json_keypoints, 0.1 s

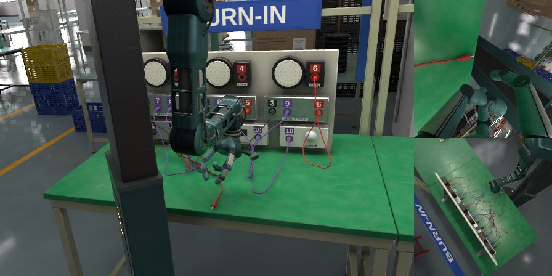R 143 78 96, -62 -35 -70, -61 -35 71, 37, tips 0 30 106, 22 13 152, -22 13 152. Base. Camera -232 -895 676, 32 87 -39, 93 -37 -7
{"arm": {"points": [217.3, 119.6, 180.4, 160.5, 87.6, 75.7, 125.7, 67.7, 116.0], "thumb": [0.0, 29.8, 106.0], "index": [21.9, 12.7, 152.5], "middle": [-21.7, 12.6, 152.4]}, "base": [0.0, 0.0, 0.000]}

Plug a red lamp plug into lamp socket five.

{"arm": {"points": [217.3, 119.5, 173.3, 160.5, 87.6, 68.7, 125.8, 67.8, 108.9], "index": [21.9, 13.0, 152.4], "middle": [-22.1, 12.5, 152.5]}, "base": [0.3, 0.0, 0.000]}
